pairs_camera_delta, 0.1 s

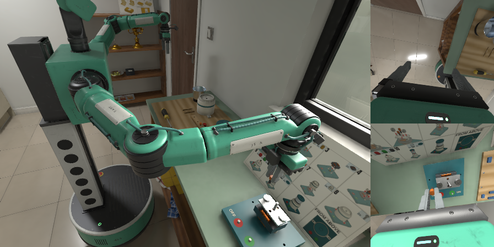R 275 165 581, -3 82 58, 35 55 -76, 12. L -146 -547 1374, -3 82 57, 35 54 -77, 110. Base. Camera 647, 3 -82 -57

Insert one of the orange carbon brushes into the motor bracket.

R: position x=+15 y=+31 z=-27 rotation rx=-0.5 ry=+0.1 rz=-0.2 grip=-3 | L: position x=+0 y=+0 z=+0 | base forward=+0 left=+0 turn_left=+0.0
